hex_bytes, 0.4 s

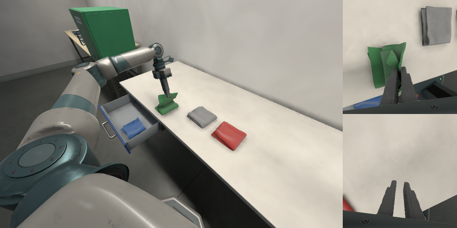R 592 363 106, 0 100 0, 6 0 -100, 18. L -25 449 600, 24 94 -26, 63 -35 -69, 7. Base. Head 32 46. Camera 1365, 0 72 69, 100 0 0

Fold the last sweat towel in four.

800800800800800800DC67FD9EB8A387480E804F57800800800800800
